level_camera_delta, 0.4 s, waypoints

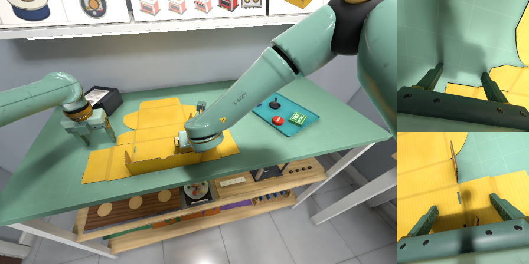R -12 420 364, -12 82 56, 98 0 21, 110. L -352 424 369, 0 100 1, 97 0 23, 80. Base. Head -11 46. Camera 438, 0 72 70, 100 0 0

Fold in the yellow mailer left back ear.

R500509500502500501501 L511502504500502500500 B500500500
